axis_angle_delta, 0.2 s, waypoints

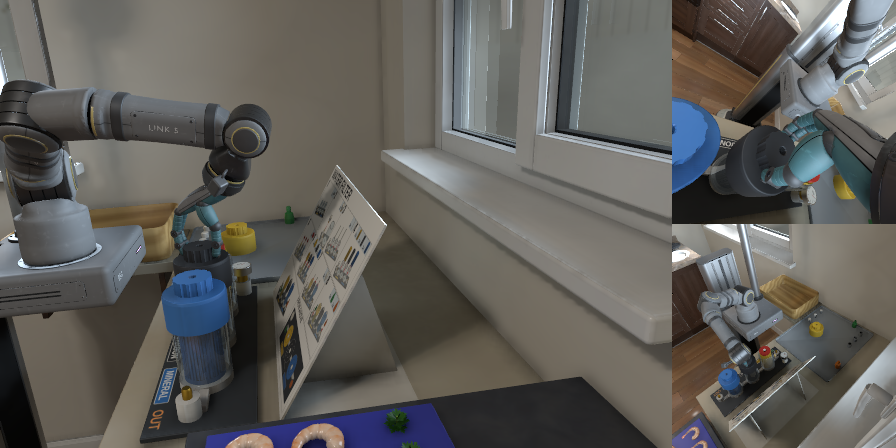R 363 -220 183, 0 1 -100, -86 51 0, 46, tips 12 10 105, 18 69 105, 4 69 105. Base. Camera 484 -1009 449, 12 95 -29, 99 -14 -5

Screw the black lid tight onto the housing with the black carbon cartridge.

position: -0.1 -0.1 0.0; rotation: 0.00 0.00 -1.00 19.0; gripper: 3.1; thumb: 0.3 2.8 -0.6; index: -0.2 -2.0 -0.4; middle: 0.0 -0.9 -0.2
base: 0.0 0.0 0.0
